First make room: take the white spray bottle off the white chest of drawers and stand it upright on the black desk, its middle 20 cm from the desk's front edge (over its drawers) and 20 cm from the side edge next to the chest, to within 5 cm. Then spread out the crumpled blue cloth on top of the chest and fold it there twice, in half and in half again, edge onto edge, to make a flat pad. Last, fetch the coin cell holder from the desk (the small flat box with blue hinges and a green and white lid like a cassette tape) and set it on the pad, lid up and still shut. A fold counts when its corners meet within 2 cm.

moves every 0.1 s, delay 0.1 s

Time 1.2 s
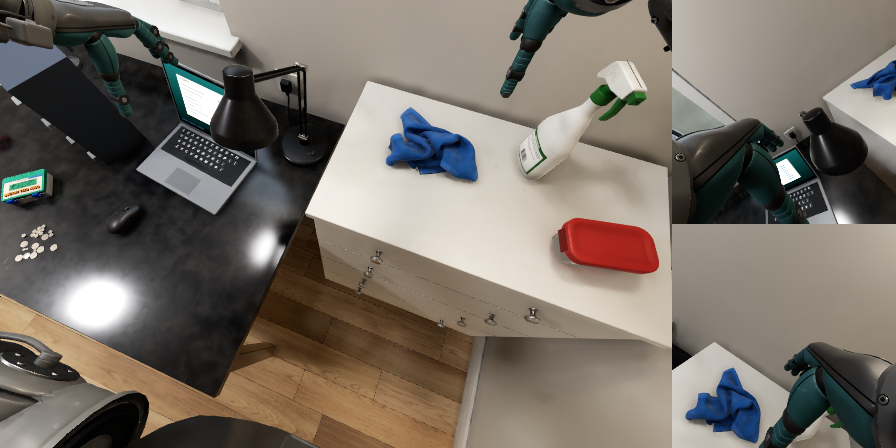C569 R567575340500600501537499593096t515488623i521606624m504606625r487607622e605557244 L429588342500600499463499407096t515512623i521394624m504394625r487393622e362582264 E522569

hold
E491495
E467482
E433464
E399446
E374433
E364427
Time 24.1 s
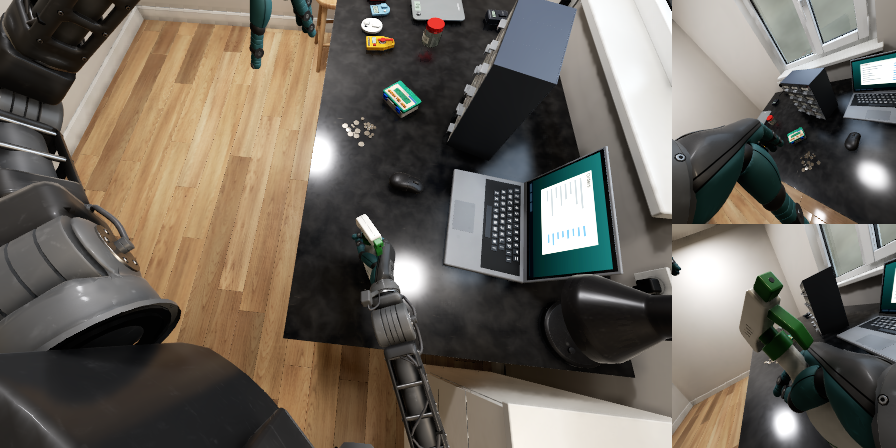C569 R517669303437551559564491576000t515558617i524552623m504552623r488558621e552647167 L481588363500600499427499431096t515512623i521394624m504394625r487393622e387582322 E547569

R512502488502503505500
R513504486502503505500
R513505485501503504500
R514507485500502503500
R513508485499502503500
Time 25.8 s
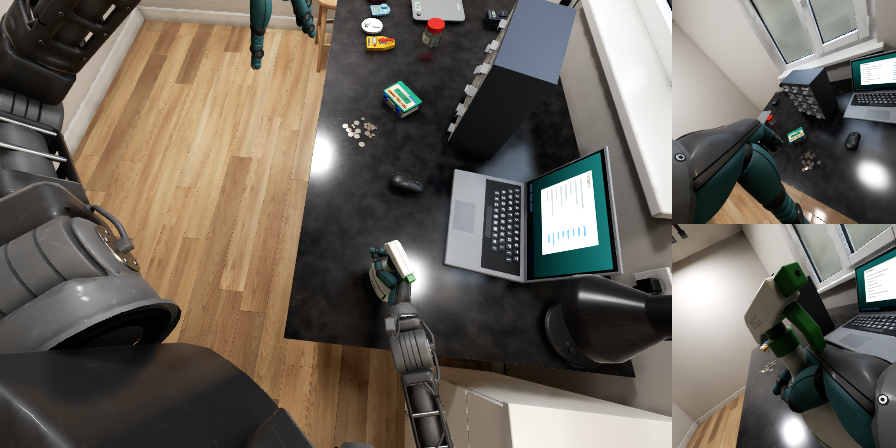C569 R527669293436540566569492572000t516556617i525555624m504553622r490566622e553645154 L481588363500600499427499431096t515512623i521394624m504394625r487393622e387582322 E547569

Rt499463506i500521501m500523502r499516499
Rt499452505i497520501m500520502r498516499
Rt500458500i497513501m500513501r497515499
Rt500471498i497505501m500506501r498504500
Rt500498501r500496500
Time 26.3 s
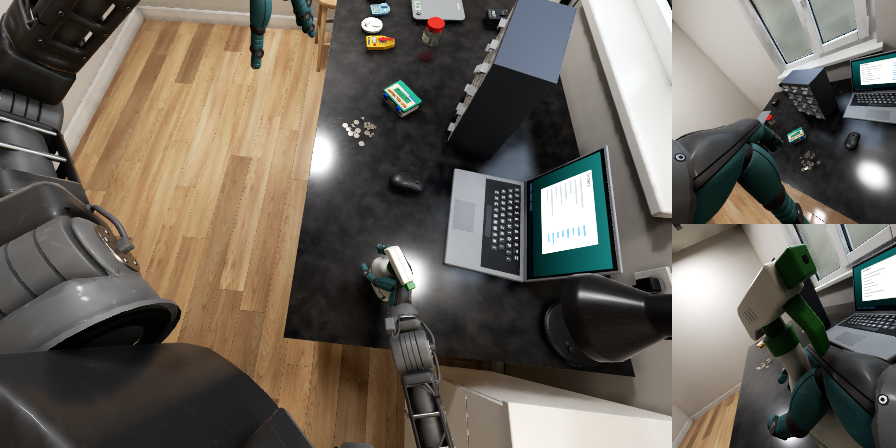C569 R527671292437542565569493572052t515509623i523577625m504576625r488586621e553645154 L481588363500600499427499431096t515512623i521394624m504394625r487393622e387582322 E547569

Rt500512502i499501500r501492500
Rt500515502m500501500r500495500
hold
Rt500504500i499500500
Rt500503500
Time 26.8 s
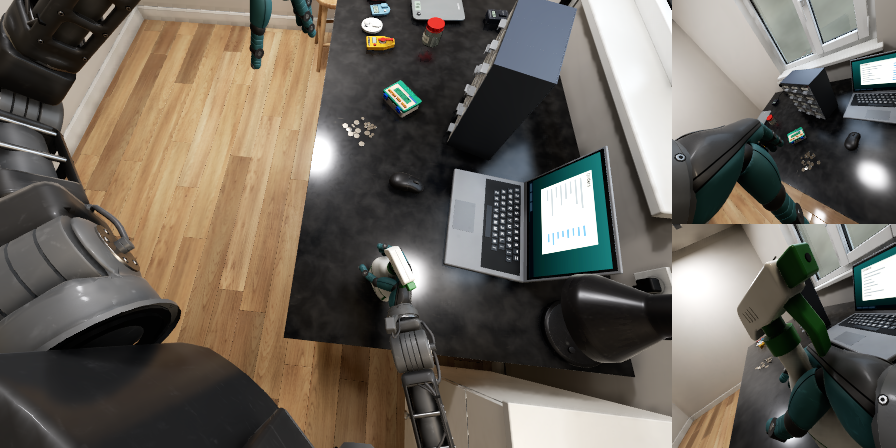C569 R527672292437543565569494572051t515513624i521579626m504579625r487580621e554645154 L481588363500600499427499431096t515512623i521394624m504394625r487393622e387582322 E547569

hold
Rt499498500i500503500m500503500r500503500
R501501499t499497500
Rt499493500i500506500m500505500r500505500
R502501498t500493500i500504500
R501501498t500494500i500505500m500506500r500505500
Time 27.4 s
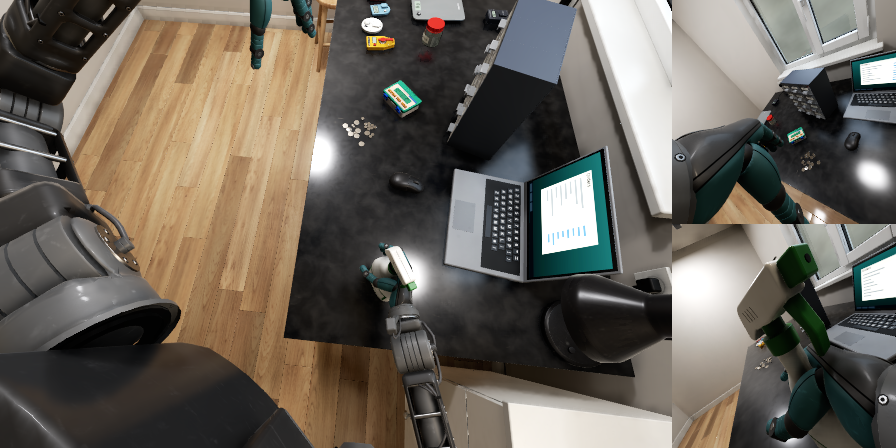C569 R528672292436543564569494572061t514508624i521585626m504584625r487585621e554645154 L481588363500600499427499431096t515512623i521394624m504394625r487393622e387582322 E547569

R502500497m500504500
Rt500496500i500506500m500506500r500505500
R502501498i500504500
R502501498t500494500i500506500m500505500r500506500
R502501498500501500500
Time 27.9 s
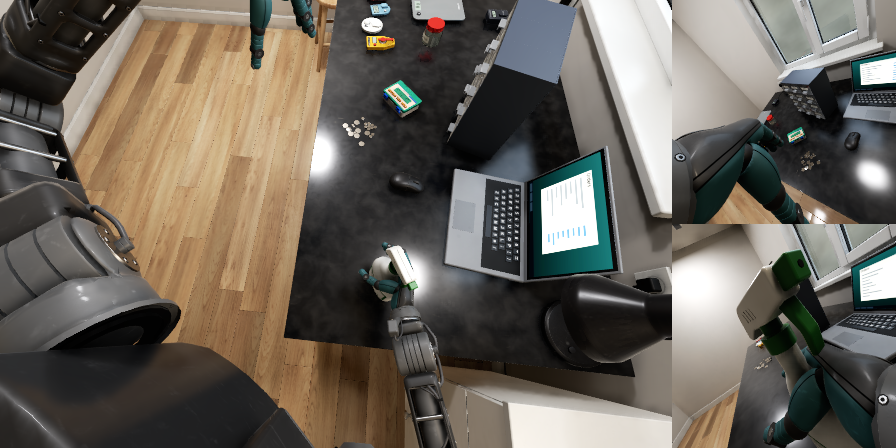C569 R529672291437543565569494572075t515502624i521592626m504592625r487592622e555644153 L481588363500600499427499431096t515512623i521394624m504394625r487393622e387582322 E547569

R503501497499503500500t500495500i500505500m500505500r500505500
R504502495498505500500
R505503493497506500500t501496500i500504500m500505500r500504500
R506504492497507500500
R505505492497508499500t500497500i500502500r500503500
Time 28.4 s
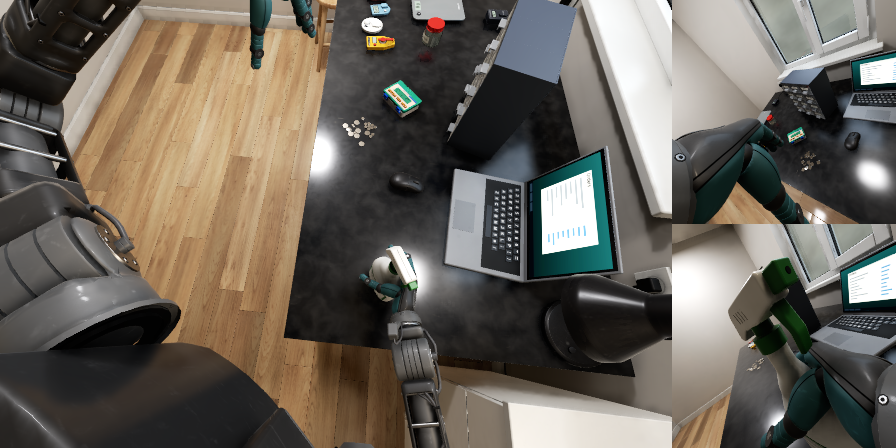C569 R531673288442545568575496566089t515495624i521599626m504599625r487599622e548646149 L481588363500600499427499431096t515512623i521394624m504394625r487393622e387582322 E547569

R504507492496509499500t500499500
R503509492496509499500t500501500i500499500m500499500r501500500
R503511492495509499500
R501511492495509499500t500503501r500498500e471503495
R501512492495509499500t500509502i500496501m500497500e470502496
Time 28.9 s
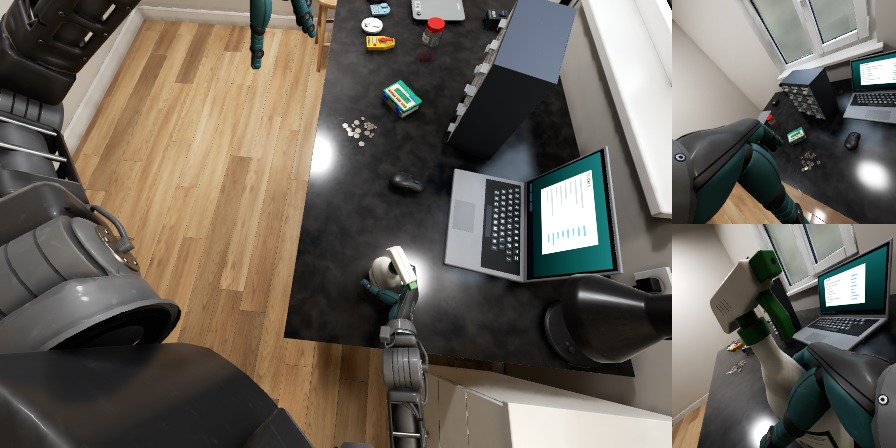C569 R534677285453551572583499555088t515495624i521598626m504599625r488600622e535648146 L481588363500600499427499431096t515512623i521394624m504394625r487393622e387582322 E547569

R501512492496509499500t500503500i500499500m500499500r500498500
R501512492495509499500t500511501i500494501m500497500r500498500
R501510494496507499500t500520500i500489501m500494500
R501505497498504499500t500495499i500501499m501500500
Rm500502500
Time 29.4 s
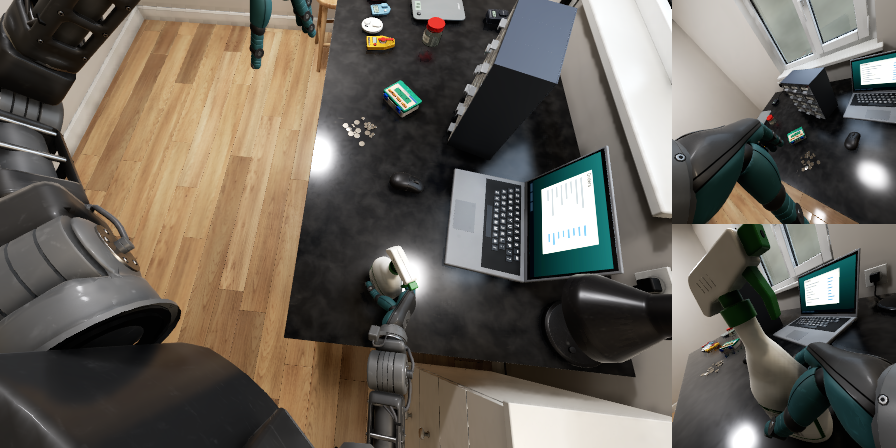C569 R535683281464557574590501543066t515511626i521591627m504593625r488597622e519648145 L481588363500600499427499431096t515512623i521394624m504394625r487393622e387582322 E547569

Ri500506498
Ri500502500
Rt500503499i500495500m500495500r500495500
Rt500503500
Rt500504500m500495500r500495500
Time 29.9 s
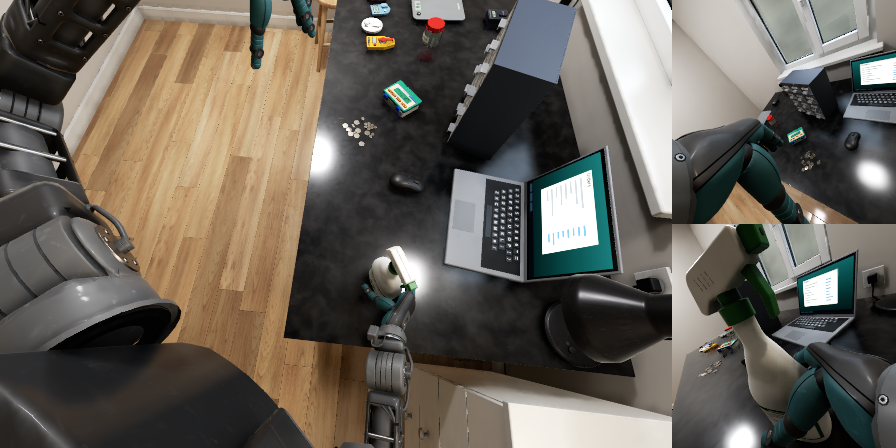C569 R535683281465557574591501542076t515501624i521592625m504592625r488593622e519648145 L481588363500600499427499431096t515512623i521394624m504394625r487393622e387582322 E547569

Rt500505500i499500500m500499500r500495500
Ri500501500r500495500
Rt500504500m500501500r500499500
Rt500504500r500501500
Rt500504500r500501500
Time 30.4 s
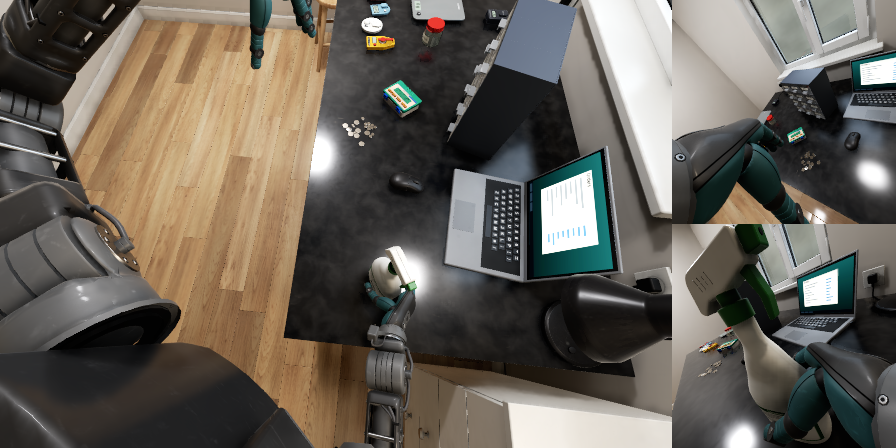C569 R535683281465557574591501542070t515507625i521593625m504592625r487590622e519648145 L481588363500600499427499431096t515512623i521394624m504394625r487393622e387582322 E547569

Rt500504500
Rt500504500
Rt500504500
Rt500504500
hold
Rt500503500
hold
Rt500503500
hold
Rt499502500
Rt499502500
hold
Rt500502500
hold
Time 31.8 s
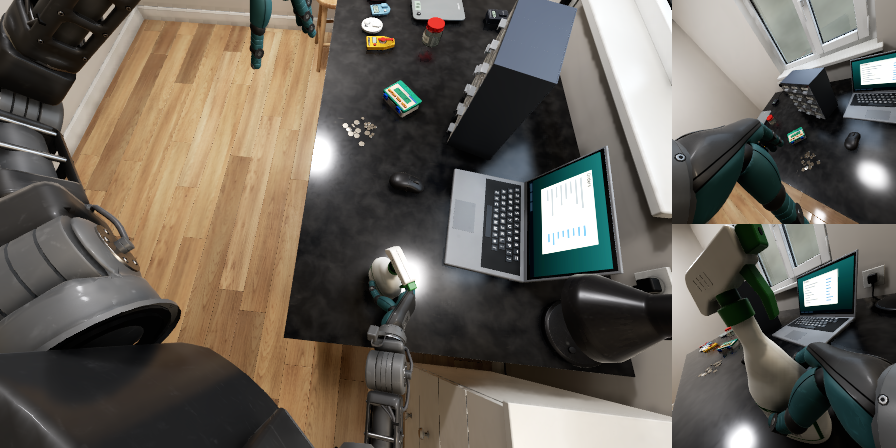C569 R535683281465557574591501542057t515520625i521593625m504592625r487590622e519648145 L481588363500600499427499431096t515512623i521394624m504394625r487393622e387582322 E547569

Rt500502500
Rt500502500
hold
Rt500502500
hold
Rt500502500
hold
Rt500498500i500499500
Rt501513497i500490501m500495500r500498500
Rt503529491i500481500m500490499r500495500
Rt504539484i499475498m500487498r500494500
Rm500488499r500493500
R500496501t504538484i499474497m500487498
